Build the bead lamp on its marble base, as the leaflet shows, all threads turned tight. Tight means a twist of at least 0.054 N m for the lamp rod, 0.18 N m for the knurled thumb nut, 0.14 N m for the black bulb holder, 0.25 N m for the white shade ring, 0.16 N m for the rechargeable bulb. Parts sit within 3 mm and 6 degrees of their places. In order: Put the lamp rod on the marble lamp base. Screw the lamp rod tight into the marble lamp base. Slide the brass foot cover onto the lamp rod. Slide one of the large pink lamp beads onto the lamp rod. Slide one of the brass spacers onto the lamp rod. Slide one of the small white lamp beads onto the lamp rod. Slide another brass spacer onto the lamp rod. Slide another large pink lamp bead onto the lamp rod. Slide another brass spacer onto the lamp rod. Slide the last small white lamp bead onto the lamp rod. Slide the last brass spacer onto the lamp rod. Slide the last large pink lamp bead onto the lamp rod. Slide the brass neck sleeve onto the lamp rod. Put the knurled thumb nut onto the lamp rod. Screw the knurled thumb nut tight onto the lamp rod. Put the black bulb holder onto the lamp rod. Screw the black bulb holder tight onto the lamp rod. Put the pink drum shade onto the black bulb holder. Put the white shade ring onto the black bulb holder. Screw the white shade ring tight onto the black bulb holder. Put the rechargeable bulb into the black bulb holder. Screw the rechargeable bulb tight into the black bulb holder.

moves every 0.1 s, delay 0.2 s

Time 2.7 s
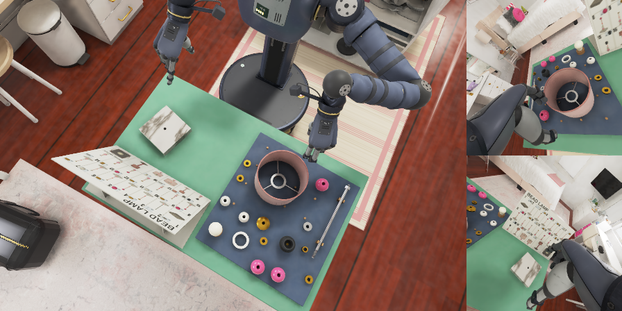C573 R464685374500600500450500413072t515488623i516605624m506544574r490540566l479539560e420661450 L562719324500600505508496600057t515490624i524419625m506416625r490460567l479461559e637703361

L525523450502469500500t500492500i500505500m500505500
L525523450502469501500t500497500i500503500m500505500
L525523450502469501500t500497500
L526523450502469501500t500497499i500502499m500503499e474502486
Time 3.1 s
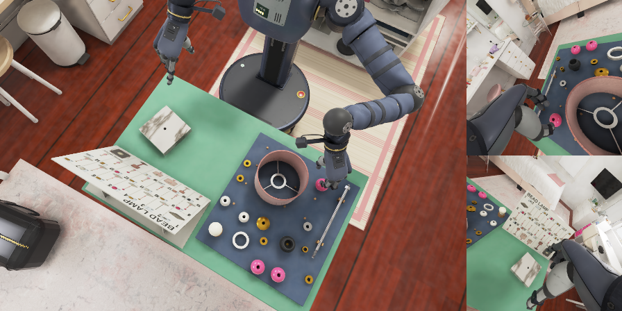C573 R464685374500600500450500413072t515488623i516605624m506544574r490540566l479539560e420661450 L573728303496600508463491593032t515477625i524430625m506430625r490460567l479461559e633706359

L525522451501470501500t501489498i499506499m500506498r500500498l500499498
L521522459500474501500t500497500i500502500m500502500r500499499l500499500
L515523469500481500500t500493499i500503500m500503500r500499498l500499499
L509523481500488500500t499505501i501497501m500497501r500500501l500500502
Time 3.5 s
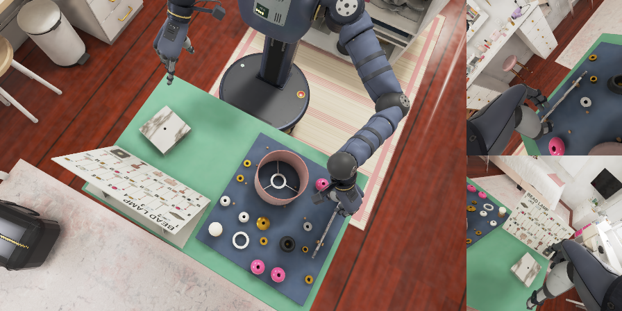C573 R464685374500600500450500413072t515488623i516605624m506544574r490540566l479539560e420661450 L584738281490599509427487567023t515472624i524434625m506434624r490460566l479461559e622708353

L503523492
L500517498
L500508500i500499500
hold
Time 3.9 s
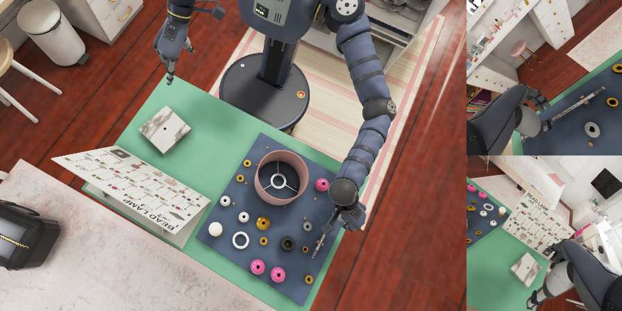C573 R464685374500600500450500413072t515488623i516605624m506544574r490540566l479539560e420661450 L588749272488599508415486551024t515473624i524434626m506433625r490460566l479461560e614711351

hold
hold
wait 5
L500510502
L499519503
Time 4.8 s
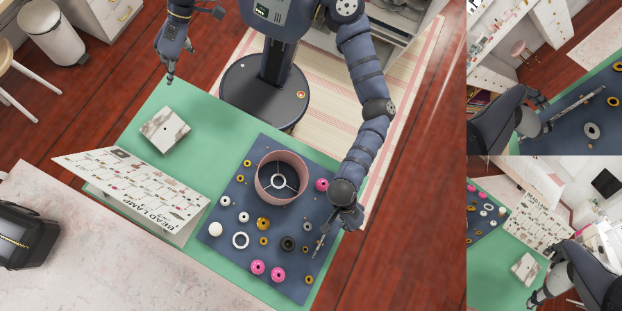C573 R464685374500600500450500413072t515488623i516605624m506544574r490540566l479539560e420661450 L588749272488599507415486551026t515474624i524433625m506433625r490460566l479461560e614711351

L499522503
L498520502
L498518502
L498516502
